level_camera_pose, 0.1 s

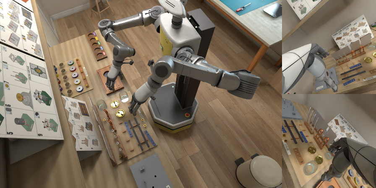R -246 1004 698, 0 100 1, -60 1 -80, 87, tips 10 0 134, 25 102 136, 6 103 135, -11 103 131. L -58 775 415, 0 100 0, 84 0 55, 104, tips 9 10 133, 25 -112 135, 6 -113 135, -11 -113 131. Base. Camera 2061, -7 85 52, 100 8 0
R439751425500600501440501420087t500500500i500500500m500500500r500500500 L486694354500600500584500555104t500500500i500500500m500500500r500500500 B500500500

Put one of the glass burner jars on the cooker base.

R442765423501600500441501419086r500499500
